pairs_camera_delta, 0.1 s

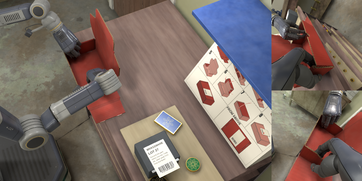R -166 -5 1296, -10 53 84, -39 -80 46, 9, tips 15 34 124, 24 57 126, 6 60 125, -10 40 66, -21 39 59. L -260 -162 1397, 31 29 91, -49 -77 41, 3, tips 12 -33 124, 22 -50 124, 6 -51 124, -10 -44 56, -22 -42 51. Base. Camera 1878, 0 -54 -84

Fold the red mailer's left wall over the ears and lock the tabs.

R: position x=+0 y=+0 z=+1 rotation rx=-0.1 ry=-0.1 rz=+0.0 grip=-9 thumb thumb_x=+0 thumb_y=+5 thumb_z=+0 index index_x=+0 index_y=-7 index_z=-1 middle middle_x=+0 middle_y=-5 middle_z=+0 ring ring_x=+0 ring_y=+0 ring_z=+0 little little_x=+0 little_y=+0 little_z=-1 | L: position x=+0 y=+2 z=+1 rotation rx=+0.0 ry=+0.1 rz=+0.1 grip=-3 thumb thumb_x=+1 thumb_y=-33 thumb_z=-15 index index_x=-3 index_y=+16 index_z=-8 middle middle_x=-1 middle_y=+14 middle_z=-9 ring ring_x=+0 ring_y=+0 ring_z=+1 little little_x=+0 little_y=+0 little_z=+0 | base forward=+0 left=+0 turn_left=+0.0
